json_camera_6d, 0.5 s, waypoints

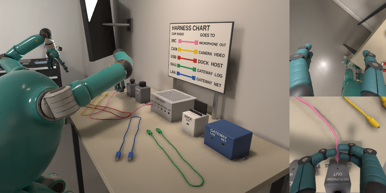R -159 -30 1334, -2 96 29, -51 -26 82, 2, tips 0 -11 129, 12 8 130, -12 9 130. L -578 -183 1402, 12 85 52, 89 15 -44, 126, tips 0 75 145, 12 -74 147, -12 -74 147. Base. Camera 432, 0 -95 -31
{"right": {"position": [-0.159, -0.030, 1.334], "rotation": [-0.858, 0.132, -0.497, -0.514, -0.258, 0.818], "gripper": 0.002, "thumb": [0.000, -0.011, 0.129], "index": [0.012, 0.008, 0.130], "middle": [-0.012, 0.009, 0.130]}, "left": {"position": [-0.578, -0.183, 1.402], "rotation": [0.448, -0.511, 0.734, 0.887, 0.148, -0.438], "gripper": 0.126, "thumb": [0.000, 0.075, 0.145], "index": [0.012, -0.074, 0.147], "middle": [-0.012, -0.074, 0.147]}, "base": [0.000, 0.000, 0.000]}

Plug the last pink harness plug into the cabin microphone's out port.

{"right": {"position": [-0.155, -0.029, 1.335], "rotation": [-0.858, 0.134, -0.495, -0.513, -0.265, 0.817], "gripper": 0.000, "thumb": [0.000, -0.003, 0.124], "index": [0.012, 0.001, 0.126], "middle": [-0.012, 0.002, 0.127]}, "left": {"position": [-0.578, -0.183, 1.402], "rotation": [0.448, -0.511, 0.734, 0.887, 0.148, -0.438], "gripper": 0.126, "thumb": [0.000, 0.075, 0.145], "index": [0.012, -0.074, 0.147], "middle": [-0.012, -0.074, 0.147]}, "base": [0.000, 0.000, 0.000]}
